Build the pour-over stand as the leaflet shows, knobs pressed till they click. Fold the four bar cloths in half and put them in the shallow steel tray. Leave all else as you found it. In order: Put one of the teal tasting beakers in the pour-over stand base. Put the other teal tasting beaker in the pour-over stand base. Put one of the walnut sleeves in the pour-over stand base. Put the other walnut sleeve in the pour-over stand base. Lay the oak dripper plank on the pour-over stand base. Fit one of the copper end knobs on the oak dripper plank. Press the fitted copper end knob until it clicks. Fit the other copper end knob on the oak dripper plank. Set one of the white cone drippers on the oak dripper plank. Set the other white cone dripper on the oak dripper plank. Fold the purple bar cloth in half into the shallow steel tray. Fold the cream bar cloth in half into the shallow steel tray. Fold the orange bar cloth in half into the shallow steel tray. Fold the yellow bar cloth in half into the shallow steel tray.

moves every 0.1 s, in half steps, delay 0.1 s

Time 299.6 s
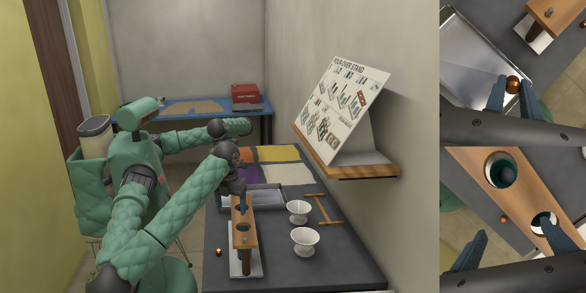C522 R501654486504600504586499450076e415657411 L502658557522591464415500447021e524646691

R475496496504534499496
R473496496504534499500
R473498496504534499495e482524497
R478500497501534497500
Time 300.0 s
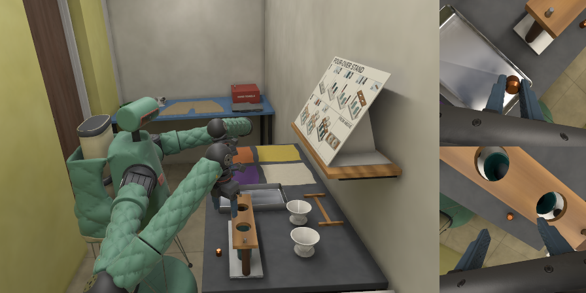C522 R496654485506600505572500430067e412663411 L502658557522591464415500447021e524646691

R478502497501534497496
R480502498503532497500
R483502499503534497496e483518499
R483504499501534496500e479512499
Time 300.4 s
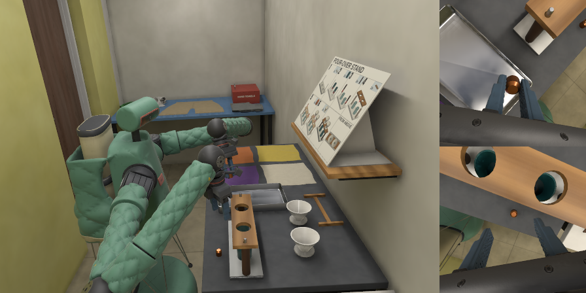C522 R492656484509599506552500415059e409668411 L503658557522591464415500447021e524646691

R483504499501534496495e481514500
R482504497501534496500e481516500
R482504497501534496496e481516500
R483506499501534496500e484514501
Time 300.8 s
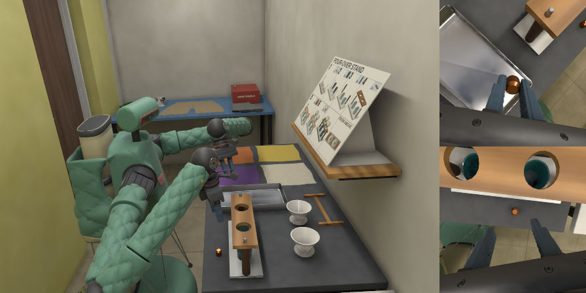C522 R489657483513599503530499404050e405671410 L502658557522591464415500447021e524646691

R483504499503534495497e482514502
R483504499501530497500e485514501
R485504499501526497500e486506502
R490502501501518497500
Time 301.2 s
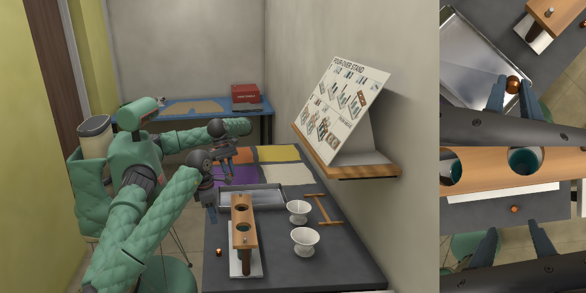C522 R486659482516599501507500400047e401674411 L502658557522591464415500447021e524646691

R494500502501512497500
R496498501
hold
hold
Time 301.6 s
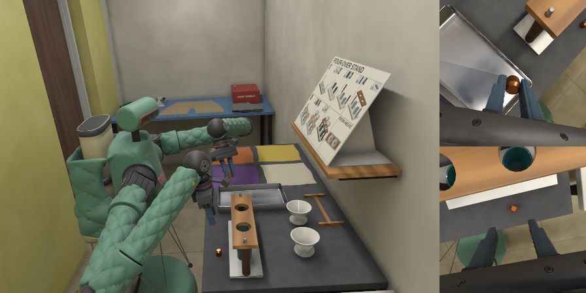C522 R485659482518598500499500400047e400675411 L503658557522591464415500447021e524646691

hold
L500492494503498501500
L503488484506496504500
L506482468511492507500
L510476454515486512500
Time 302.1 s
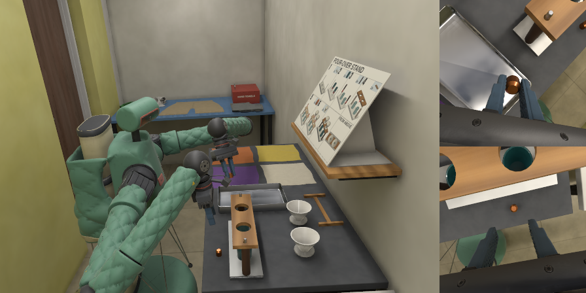C522 R485659482518598500500500400047e399675411 L503657555521592466416500446021e525644688

L514466441520482515500
L516462434523480518500e495442396
L516468427523478518500e484414400
L518478427521480518500e479420404
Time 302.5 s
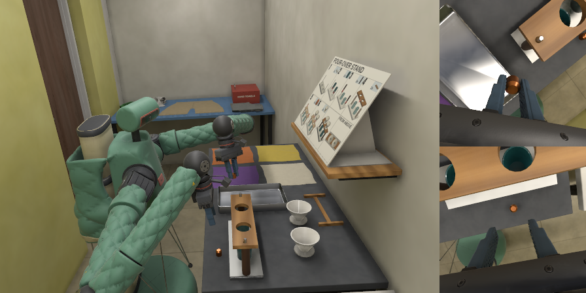C522 R485659482518598500500500400047e400675411 L506651543514597482423499436021e525634671

L517490431518482517500e475428411
L517502437516486516500e479452416
L512504454509490510500e487478435
L506504473506494504500
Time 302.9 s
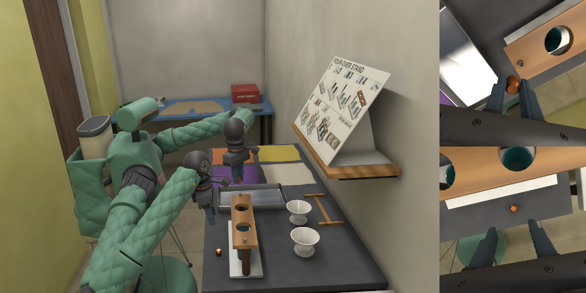C522 R485659482518598500500500400047e400674411 L510649528502600497432499427021e520618654

hold
hold
L499496503
hold
